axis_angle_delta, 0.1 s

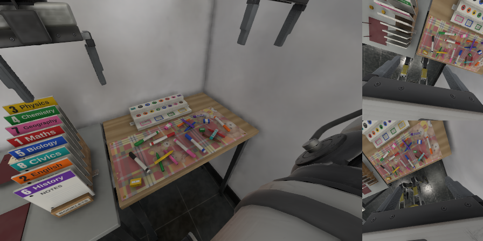R 304 -439 399, 7 7 -100, -31 -95 -9, 110. L 432 -11 345, 0 0 -100, 0 -100 0, 110. Base. Head -36 40. Camera 109 -49 458, 62 -45 -64, -58 -81 0

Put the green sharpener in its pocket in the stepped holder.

right position: -0.1 -3.9 -4.8; rotation: 0.27 0.09 -0.96 8.9
left position: 0.0 0.0 0.0
base: 0.0 0.0 0.0
head: 0.0 -0.1
